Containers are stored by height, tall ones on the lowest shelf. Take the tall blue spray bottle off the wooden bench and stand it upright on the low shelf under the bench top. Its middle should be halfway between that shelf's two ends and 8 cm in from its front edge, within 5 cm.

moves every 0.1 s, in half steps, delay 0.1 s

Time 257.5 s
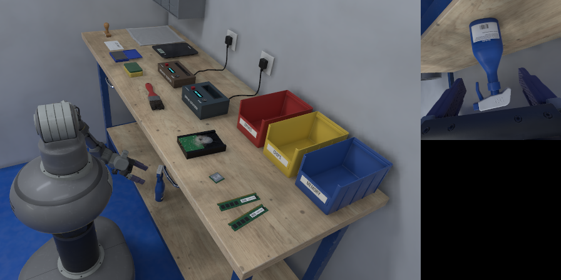C537 R442800555587550500500500600094e364695530

R454484499
hold
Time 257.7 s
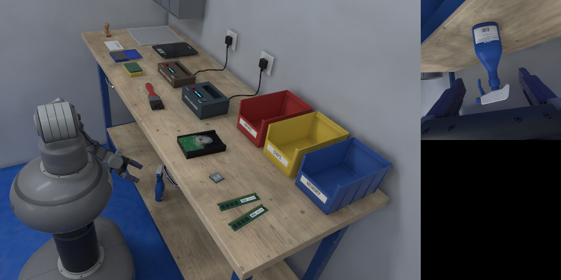C537 R436799555587550500500500600094e360693530

hold
hold
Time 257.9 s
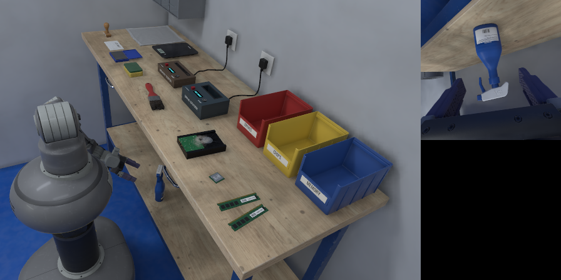C537 R433798555587550500500500600094e358691530

hold
hold
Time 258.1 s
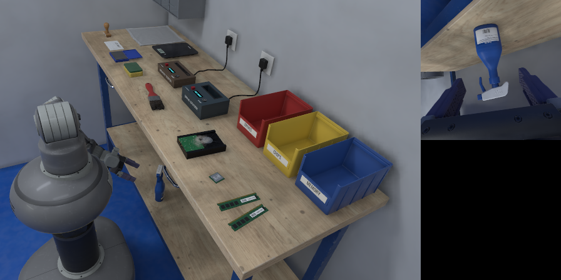C537 R433798555587550500500500600094e358691530

hold
hold
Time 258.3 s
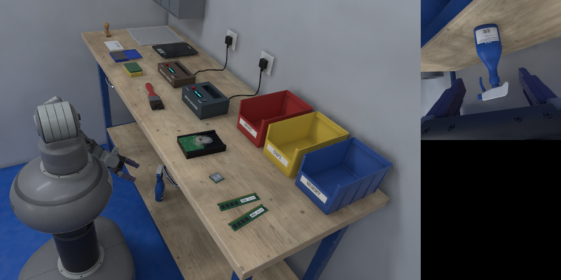C537 R433798555587550500500500600094e358691530

hold
hold
